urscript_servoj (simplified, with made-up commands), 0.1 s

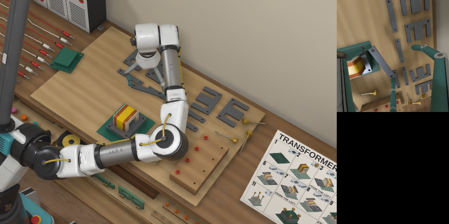R joints 150 53 -99 95 -72 98 -94, 627 -217 935, 18 6 -98, 72 -68 9, 128, tips 0 -72 199, 55 32 200, -65 39 199. Torso joints 84. Base. Camera -334 -905 2343, 51 31 -80, 59 -80 6
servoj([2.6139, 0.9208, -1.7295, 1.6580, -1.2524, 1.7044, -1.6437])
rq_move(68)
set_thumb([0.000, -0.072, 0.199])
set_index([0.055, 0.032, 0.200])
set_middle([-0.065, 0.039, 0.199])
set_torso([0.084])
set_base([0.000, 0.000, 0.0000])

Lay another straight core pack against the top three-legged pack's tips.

servoj([2.6278, 0.9464, -1.6765, 1.7338, -1.1752, 1.7233, -1.8756])
rq_move(91)
set_thumb([0.000, -0.064, 0.200])
set_index([0.056, 0.032, 0.201])
set_middle([-0.056, 0.029, 0.201])
set_torso([0.081])
